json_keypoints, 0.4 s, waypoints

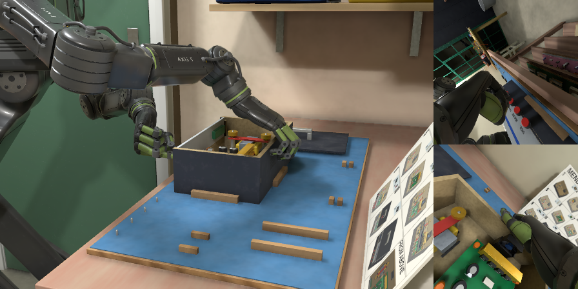R 555 -270 68, 0 0 -100, 97 -23 0, 0, tips 64 95 80, 24 76 104, 5 84 111, -13 78 105, -31 63 89. L 362 -212 63, 80 -53 -28, 59 77 25, 0, tips 21 -43 81, 18 -45 124, 6 -44 75, -10 -40 66, -22 -39 60. Base. Camera 384 -1222 390, 7 95 -29, 100 -7 -1
{"right": {"points": [554.4, -270.6, 188.3, 544.9, -267.9, 68.3, 564.3, -272.5, 68.3], "thumb": [64.3, 95.3, 79.8], "index": [23.5, 76.1, 103.7], "middle": [5.3, 84.0, 110.6], "ring": [-13.4, 77.8, 105.3], "little": [-31.1, 63.0, 89.4]}, "left": {"points": [265.6, -149.3, 96.9, 367.8, -204.7, 65.4, 356.0, -220.0, 60.5], "thumb": [21.0, -43.4, 80.7], "index": [17.8, -45.4, 123.7], "middle": [6.0, -43.7, 74.5], "ring": [-9.8, -39.8, 65.8], "little": [-21.9, -38.7, 59.9]}, "base": [0.0, 0.0, 0.000]}

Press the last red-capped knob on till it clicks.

{"right": {"points": [551.3, -278.9, 187.7, 542.0, -276.3, 67.7, 561.5, -280.9, 67.7], "thumb": [64.9, 95.1, 80.2], "index": [23.5, 80.1, 104.7], "middle": [5.3, 83.9, 110.6], "ring": [-13.4, 78.0, 105.3], "little": [-31.3, 68.7, 91.0]}, "left": {"points": [258.3, -162.1, 96.7, 360.5, -217.4, 65.1, 348.7, -232.8, 60.2], "thumb": [21.4, -44.3, 81.5], "index": [16.9, -47.0, 124.2], "middle": [6.0, -43.5, 75.0], "ring": [-9.6, -39.7, 66.0], "little": [-21.9, -38.7, 59.8]}, "base": [-0.1, 0.0, 0.000]}
